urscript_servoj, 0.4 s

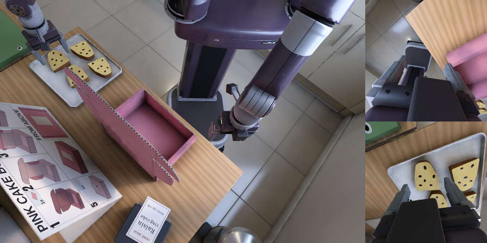R joints 90 57 18 75 0 31 53, 59 -650 56, 0 1 -100, -60 80 1, 84. L joints -35 40 21 88 0 32 35, 409 -61 137, 0 0 -100, 0 -100 0, 94. Torso joints 780. Base. Camera 644 -283 782, -40 12 -91, 5 99 11
servoj([1.5760, 0.9978, 0.3130, 1.3019, 0.0060, 0.5414, 0.9166]) # right
rq_move(27) # right
servoj([-0.6178, 0.6943, 0.3594, 1.5366, 0.0015, 0.5520, 0.6165]) # left
rq_move(0) # left
set_torso([0.780])
set_base([0.000, 0.000, 0.0000])

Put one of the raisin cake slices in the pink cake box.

servoj([1.5762, 1.0987, 0.3217, 1.2340, 0.0067, 0.4959, 0.9149]) # right
set_base([0.000, 0.000, 0.0004])
